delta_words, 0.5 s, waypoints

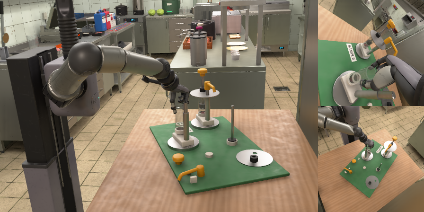R 53 439 1188, 0 100 0, 75 0 67, 21, tips 12 16 104, 13 61 105, 5 37 53, -8 36 47. Base. Camera 583, -2 34 94, 100 5 0

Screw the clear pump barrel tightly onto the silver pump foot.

R down 3 cw 43 close 15t501516497i502485497m500500501r500500500 B500500500
